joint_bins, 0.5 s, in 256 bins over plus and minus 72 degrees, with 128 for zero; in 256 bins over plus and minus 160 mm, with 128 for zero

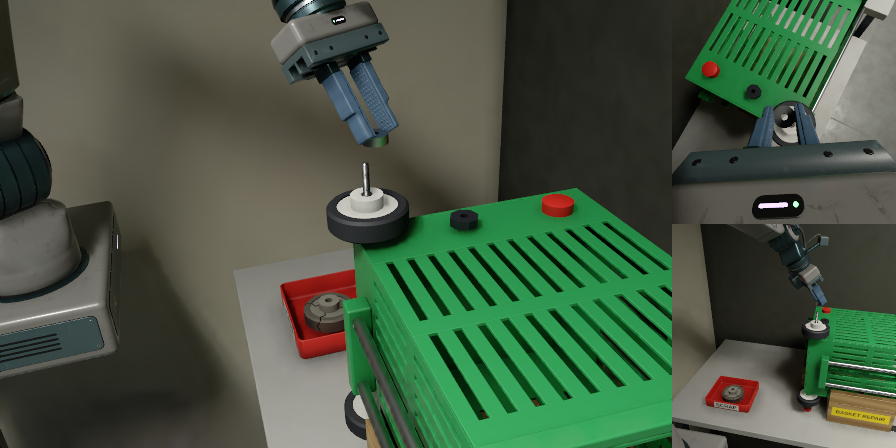R joints 56 10 31 103 -35 44 -126, 501 -319 463, 28 -50 -82, -87 -49 0, 25. Torso joints 516. Base. Camera 307 -927 691, 20 86 -47, 96 -27 -7

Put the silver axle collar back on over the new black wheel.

127 127 127 133 126 125 132 0 128 128 128 128
